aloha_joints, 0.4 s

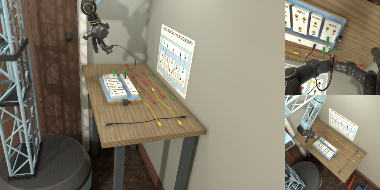R joints 7 70 8 146 -1 -58 -117, 416 50 198, 38 11 -92, -37 93 -4, 3, tips 0 -15 159, 30 94 177, 0 11 161, -30 98 175. Torso joints 900. Camera 265 -1342 616, 24 86 -44, 97 -23 8
[0.120, 1.229, 0.141, 2.542, -0.021, -1.004, -2.043, 0.02, 0.000, -0.015, 0.159, 0.030, 0.094, 0.177, 0.000, 0.011, 0.161, -0.030, 0.098, 0.175, 0.900]

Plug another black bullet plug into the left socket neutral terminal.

[0.225, 1.485, 0.046, 2.470, -0.368, -1.390, -2.106, 0.00, 0.000, 0.000, 0.148, 0.030, 0.094, 0.177, 0.000, -0.013, 0.144, -0.030, 0.098, 0.175, 0.901]
